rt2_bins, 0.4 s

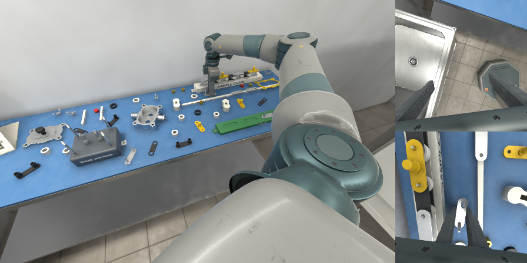R 594 -628 14, -1 0 -100, -81 59 0, 22. L 451 474 307, 0 0 -100, 0 -100 0, 128. Base. Head -44 49. Camera 110 -55 552, 46 -45 -76, -70 -72 0

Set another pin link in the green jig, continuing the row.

0 113 129 164 128 128 130 255 128 128 128 128 128 128 0 128 128 128 128 128
